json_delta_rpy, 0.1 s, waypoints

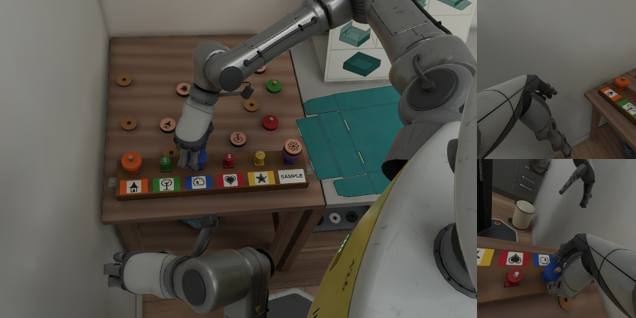R 480 -238 847, -1 -1 -100, -5 100 -1, 37, tips 14 24 134, 26 77 135, 7 78 135, -11 44 62. L 409 46 926, 19 -29 -94, -86 -51 -2, 104, tips 9 10 133, 25 -112 135, 6 -113 135, -11 -113 131. Base. Camera 202 209 1718, 19 -48 -86, -88 -47 7

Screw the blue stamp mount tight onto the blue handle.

{"right": {"position": {"x": -1.8, "y": 2.2, "z": 0.0}, "rotation": {"roll": 0.3, "pitch": -0.4, "yaw": -35.5}, "grip": 0.22, "thumb": {"thumb_x": 1.3, "thumb_y": 19.5, "thumb_z": -4.4}, "index": {"index_x": -1.2, "index_y": -10.6, "index_z": -2.5}, "middle": {"middle_x": -0.2, "middle_y": -9.9, "middle_z": -3.2}, "ring": {"ring_x": 0.0, "ring_y": 0.1, "ring_z": -0.2}}, "left": {"position": {"x": 0.8, "y": 0.3, "z": -0.3}, "rotation": {"roll": 0.1, "pitch": 0.0, "yaw": 0.0}}}
